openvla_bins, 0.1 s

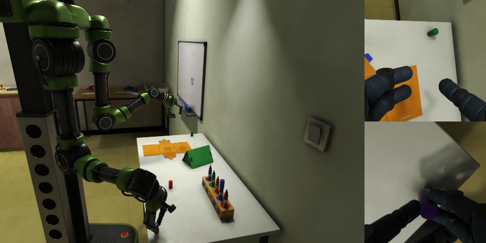R -96 386 845, -3 94 34, -52 27 -81, 7, tips 0 -12 143, 12 12 146, -12 12 146. L -37 -51 1550, 38 68 63, 91 -38 -14, 29, tips 0 24 145, 12 -22 146, -12 -22 146. Base. Camera 1458, 3 -94 -34

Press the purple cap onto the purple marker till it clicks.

139 115 138 128 123 126 0 128 128 128 128 128 128 128 128 128 128 128 128 128 128 128 59 128 128 128 128 128 128 128 128 128 128 128 128
